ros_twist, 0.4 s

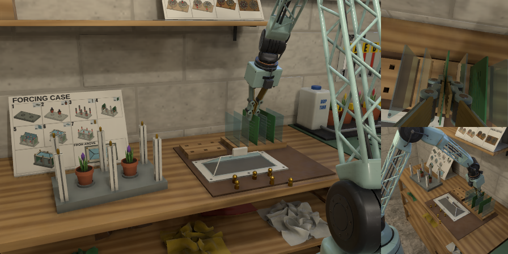R 516 -658 152, 26 -23 -94, -65 -76 0, 2. Camera 74 658 550, 47 -83 -32, -87 -49 1

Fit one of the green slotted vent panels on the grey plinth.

twist: {linear: {x: 0.002, y: 0.005, z: 0.165}, angular: {x: 0.00, y: 0.00, z: 0.00}}
gripper: {position: 0.000}
